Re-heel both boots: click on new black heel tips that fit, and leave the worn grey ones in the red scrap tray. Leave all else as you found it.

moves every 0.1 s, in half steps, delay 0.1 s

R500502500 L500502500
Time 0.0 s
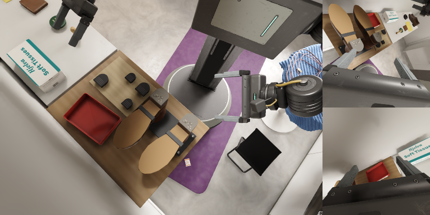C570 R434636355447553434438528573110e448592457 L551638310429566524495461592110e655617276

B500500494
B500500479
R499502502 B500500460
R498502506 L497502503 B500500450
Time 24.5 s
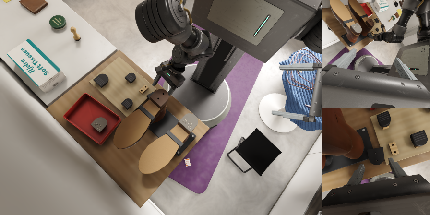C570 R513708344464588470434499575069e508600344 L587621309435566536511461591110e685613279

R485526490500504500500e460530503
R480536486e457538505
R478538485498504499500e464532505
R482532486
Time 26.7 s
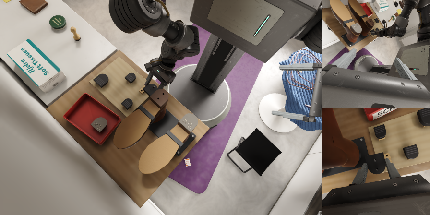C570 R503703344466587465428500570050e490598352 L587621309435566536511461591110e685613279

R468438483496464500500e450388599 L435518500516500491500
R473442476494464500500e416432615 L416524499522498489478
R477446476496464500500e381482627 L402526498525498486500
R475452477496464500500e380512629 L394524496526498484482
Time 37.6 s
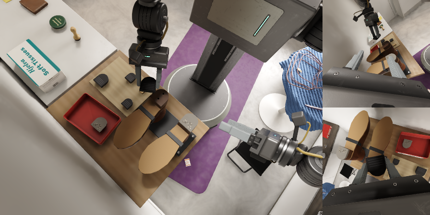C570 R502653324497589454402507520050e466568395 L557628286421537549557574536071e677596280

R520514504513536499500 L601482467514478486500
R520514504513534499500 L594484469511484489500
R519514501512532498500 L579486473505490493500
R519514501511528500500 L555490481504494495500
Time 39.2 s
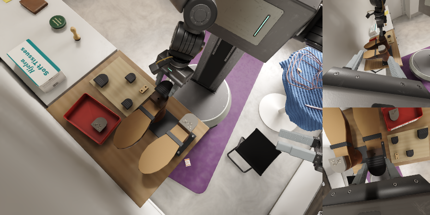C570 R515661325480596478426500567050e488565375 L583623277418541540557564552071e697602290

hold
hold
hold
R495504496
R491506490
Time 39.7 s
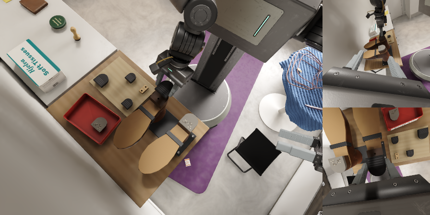C570 R515661325480596478426500567050e488565375 L583623277418541540557564552071e697602290

R486508486
R484510485 L500502500
R486512486
R489512489
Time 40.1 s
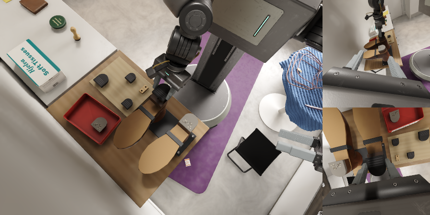C570 R512663322481596478426500567051e486567373 L583623277418541540557564552071e697602290

R494510493
R498510495
R501510498
R500512500
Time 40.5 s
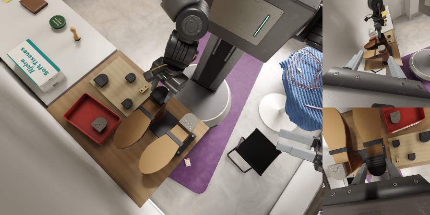C570 R511665321480596478426500567052e486569372 L583623277418541540557564552071e697602290

R499512502
R499512502
R500514500
R500518500
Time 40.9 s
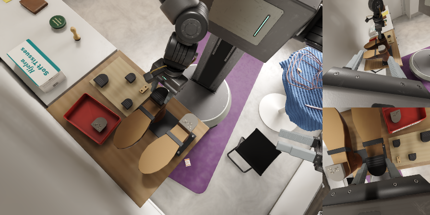C570 R511666321480596478426500567053e486570371 L583623277418541540557564552071e697602290

R500524500
R500530500501500498500
R500534500
R500536500
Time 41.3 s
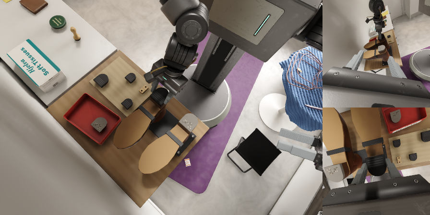C570 R511667321480595477426501567053e486571371 L584622277418541540557564552071e697602290

R500536500
hold
hold
R500522500
R500514500e504494501
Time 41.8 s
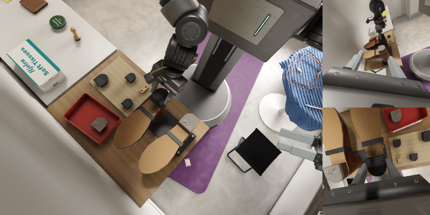C570 R511668321480595477426501567053e486571370 L584623277418541540557564552071e697602290

R500510500
R500504500
R500502500
hold
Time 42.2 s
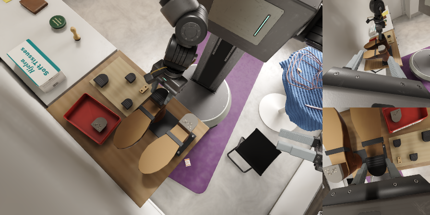C570 R511668321480595478426501567053e486570371 L583623277418541540557564552071e697602290

R500500500
hold
hold
R500502500500500500500
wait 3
R500502500500500500519
hold
hold
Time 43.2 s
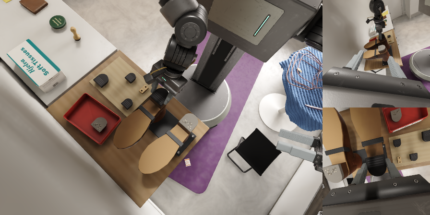C570 R511668321480596478426501567054e486570370 L583623277418541540557564552071e697602290

hold
hold
hold
R500496500
R500482500
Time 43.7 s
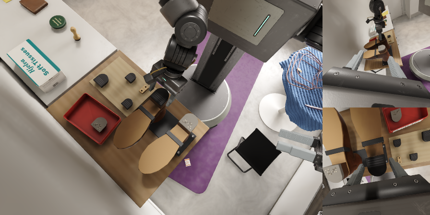C570 R511668321480596478426500567072e486570371 L583623277418541540557564552071e697602290

R509464493
R528454479
R547454463499500502500
R564466448499500504500
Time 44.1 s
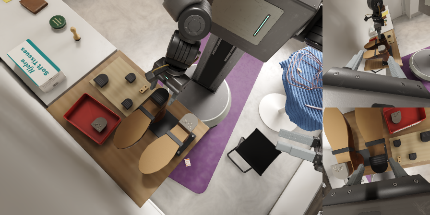C570 R513662319481596478426501567072e489567372 L583623277418541540557564552071e697602290

R571480440497500503500
R570494442e578496466
R560502451497500501500
R550506460
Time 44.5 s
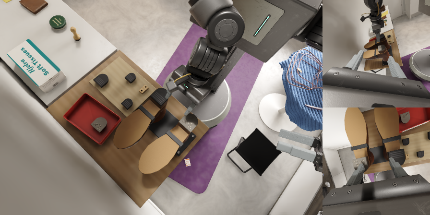C570 R527657308479595477426500567072e503565365 L584623276418540540557564552071e697602290

R539510466497500501500
R529512475
R520510482
R513508490
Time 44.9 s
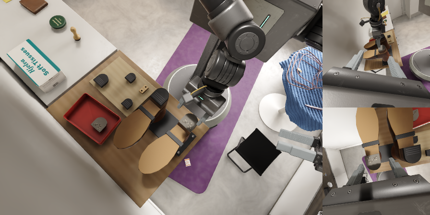C570 R536658301478594476426500567072e514568359 L583623277418541540557564552071e697602290

R507506494
hold
R501502498
hold
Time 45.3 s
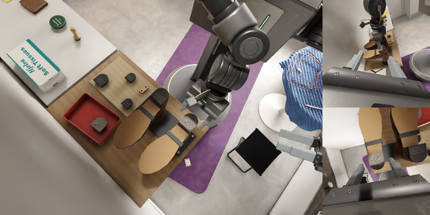C570 R537659299478594475426500567072e515569358 L583623277418541540557564552071e697602290

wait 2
R498516499
R497530497499500502500
R495540496
R494540493
